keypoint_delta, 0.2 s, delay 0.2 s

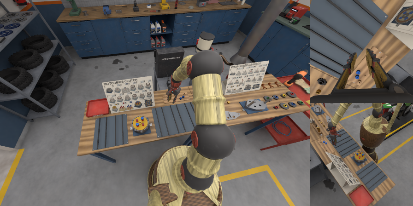R 153 827 585, -1 100 0, -75 -1 66, 33. Base. Camera 926, 0 83 56, 100 0 0

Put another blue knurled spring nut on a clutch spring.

R582522565512500520491500484
